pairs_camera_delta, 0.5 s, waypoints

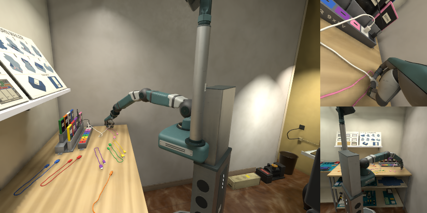R -453 194 1418, 6 92 39, -92 -10 38, 0, tips 17 36 105, 19 58 108, 7 45 64. Base. Camera 501, 3 -98 -20

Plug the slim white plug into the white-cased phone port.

position x=+0 y=-16 z=-3 thumb thumb_x=+1 thumb_y=+10 thumb_z=-5 index index_x=+2 index_y=-10 index_z=-5 middle middle_x=+0 middle_y=+0 middle_z=-2 | base forward=+0 left=+0 turn_left=+0.0
